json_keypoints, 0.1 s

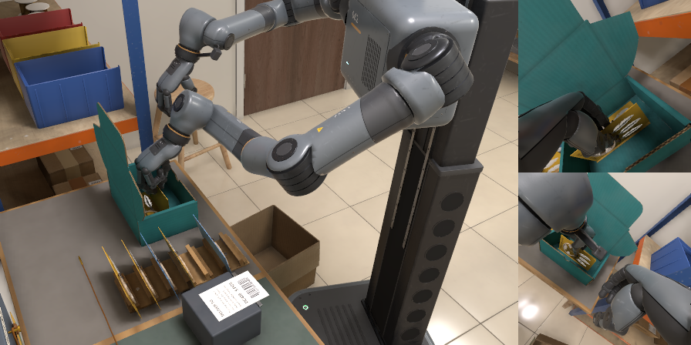R 504 -240 979, -20 -7 -98, 92 33 -21, 26, tips 17 26 124, 25 68 124, 6 68 124, -15 69 121. L 592 -63 877, -2 -1 -100, -94 -33 2, 5, tips 17 -35 123, 24 -56 124, 6 -56 124, -13 -42 57. Base. Camera 567 981 1677, -18 -78 -60, -98 20 3
{"right": {"points": [528.0, -231.6, 1096.1, 482.6, -247.3, 983.7, 524.9, -232.0, 974.0], "thumb": [16.6, 25.5, 123.8], "index": [25.4, 67.7, 124.3], "middle": [5.6, 68.2, 124.4], "ring": [-14.5, 68.5, 121.2]}, "left": {"points": [594.2, -61.7, 996.6, 579.9, -66.8, 876.9, 603.1, -58.7, 876.3], "thumb": [16.5, -35.0, 123.4], "index": [24.3, -56.2, 124.4], "middle": [5.6, -55.9, 124.0], "ring": [-13.4, -41.8, 57.3]}, "base": [0.0, 0.0, 0.000]}

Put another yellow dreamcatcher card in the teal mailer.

{"right": {"points": [527.9, -231.6, 1096.3, 482.4, -247.3, 984.0, 525.0, -231.9, 974.2], "thumb": [16.6, 25.2, 123.8], "index": [25.1, 68.0, 124.4], "middle": [5.6, 68.1, 124.4], "ring": [-14.9, 68.8, 121.2]}, "left": {"points": [593.1, -61.5, 987.8, 588.9, -63.7, 866.7, 621.1, -52.3, 870.2], "thumb": [16.5, -30.5, 123.4], "index": [25.3, -61.9, 124.5], "middle": [5.6, -61.5, 124.1], "ring": [-13.5, -41.3, 60.3]}}
